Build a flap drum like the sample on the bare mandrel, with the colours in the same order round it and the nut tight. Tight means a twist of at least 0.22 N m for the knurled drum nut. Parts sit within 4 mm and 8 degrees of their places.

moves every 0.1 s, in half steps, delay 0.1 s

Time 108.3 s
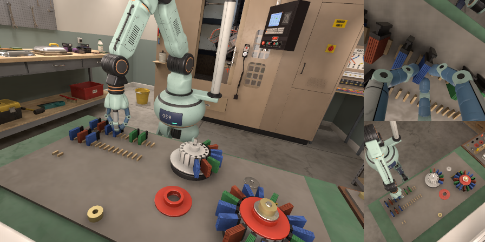C524 R441589424500600500594500466017t500481647i513508647m486508646e470456466

R500482500i494496499
R504466499501506501500t500507497i492495496m507496497
R529454492501534501500t500519490i480488485m521488486
R557448485501568501500t500529482i470482472m532482474
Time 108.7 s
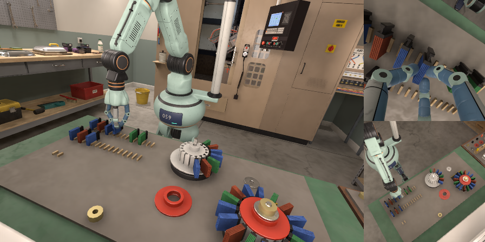C524 R442583424500600500592500461011t500482647i508506647m488507645e471454468

R577454480501590501500t500531480i471479470m528482475
R591464477501602501500i473479472m527482475
R597476475501604499500t500528482i471479470
R600484472501608499500
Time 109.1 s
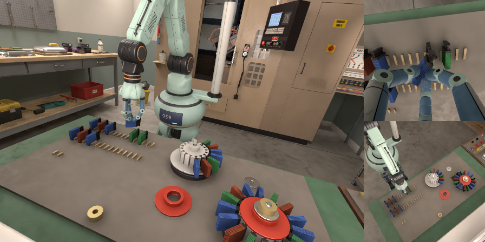C524 R459574420499600501548502412005t500485645i504507644m494506643e481448472

R600488472501608499500
R601488473501608499500
R601488473501608499500
R601488473500606497500
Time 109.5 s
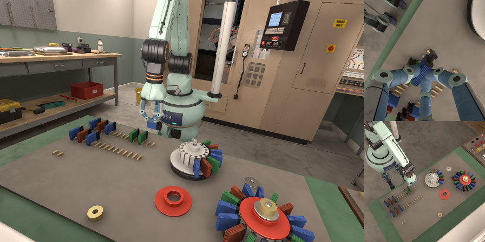C524 R484571413501600502461502408005t500485645i504507644m494506643e491446472

R603488472500608497500
R600488472500608497500
R601488473499608499500
R600490475499606499500
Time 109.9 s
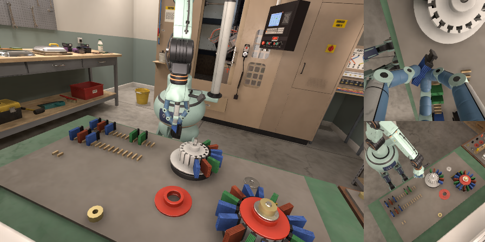C524 R506568407502600500407502464005t500485645i504507644m494506643e498447470

R593494476500598497500
R581498478500586497500
R550504486499554499500
R523510495499526499500
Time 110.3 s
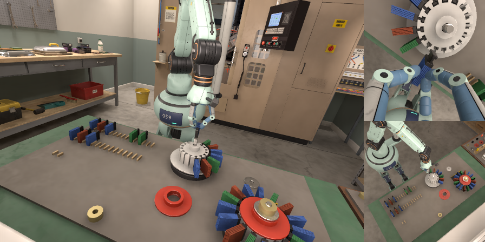C524 R522568403503600498403503522005t500485645i504507644m494506643e504449467

R507508499
hold
hold
hold
R499504499496494501500
